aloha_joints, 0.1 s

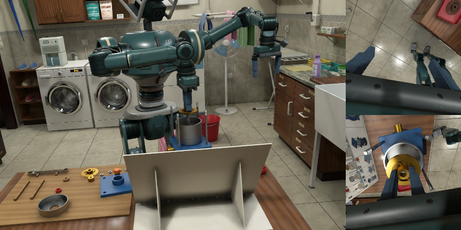R joints 94 17 -86 86 -87 95 -11, 476 -27 1111, 0 0 -100, -98 18 0, 23. L joints -18 116 21 105 114 -84 23, 395 406 1168, 0 0 -100, 0 -100 0, 110. Torso joints 495. Base. Camera 1474 -508 1463, -87 37 -33, 41 91 -6
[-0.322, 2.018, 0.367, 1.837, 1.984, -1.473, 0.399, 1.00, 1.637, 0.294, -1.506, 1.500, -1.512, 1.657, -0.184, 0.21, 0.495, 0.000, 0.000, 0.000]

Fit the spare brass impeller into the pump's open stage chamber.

[-0.322, 2.018, 0.367, 1.837, 1.984, -1.473, 0.399, 1.00, 1.616, 0.296, -1.519, 1.506, -1.531, 1.636, -0.182, 0.00, 0.495, 0.000, 0.000, 0.000]
